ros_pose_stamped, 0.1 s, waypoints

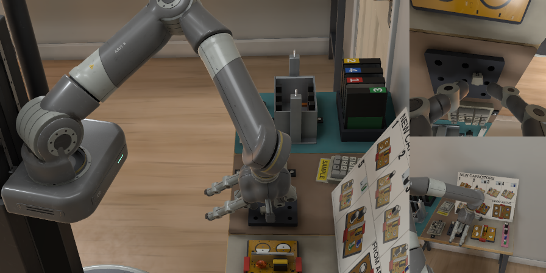R 516 101 49, -13 37 -92, -95 -31 1, 25, tips 0 -25 176, 30 125 157, 0 23 178, -30 125 157. Camera 812 -1008 1180, -28 73 -63, 95 30 -7
pose: {position: {x: 0.5161, y: 0.1011, z: 0.0491}, orientation: {x: -0.793, y: 0.576, z: 0.165, w: 0.113}}
gripper: {position: 0.0248}
thumb: {thumb_x: 0.0000, thumb_y: -0.0251, thumb_z: 0.1755}
index: {index_x: 0.0303, index_y: 0.1249, index_z: 0.1569}
middle: {middle_x: 0.0000, middle_y: 0.0230, middle_z: 0.1781}
ring: {ring_x: -0.0303, ring_y: 0.1248, ring_z: 0.1567}

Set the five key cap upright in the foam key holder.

pose: {position: {x: 0.5162, y: 0.1010, z: 0.0371}, orientation: {x: -0.790, y: 0.573, z: 0.178, w: 0.125}}
gripper: {position: 0.0256}
thumb: {thumb_x: 0.0000, thumb_y: -0.0253, thumb_z: 0.1757}
index: {index_x: 0.0303, index_y: 0.1248, index_z: 0.1569}
middle: {middle_x: 0.0000, middle_y: 0.0227, middle_z: 0.1791}
ring: {ring_x: -0.0303, ring_y: 0.1247, ring_z: 0.1567}
